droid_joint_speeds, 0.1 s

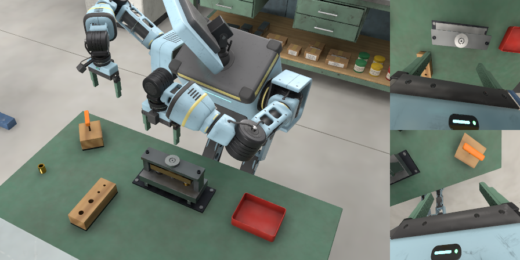R joints 32 119 15 126 125 -88 39, 337 -368 274, 0 0 -100, 0 -100 0, 110. L joints 130 6 -70 89 -78 111 -92, 430 -28 293, 0 0 -100, 0 100 0, 110. Torso joints 396. Base. Camera 1158 602 1212, -60 -41 -69, -56 83 0

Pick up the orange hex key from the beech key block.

[0.03, -0.02, -0.02, 0.01, -0.01, -0.01, 0.00, 0.00, 0.01, -0.01, 0.00, 0.00, 0.00, 0.00, 0.01, 0.00, 0.000, -0.014, -0.020, -0.03]
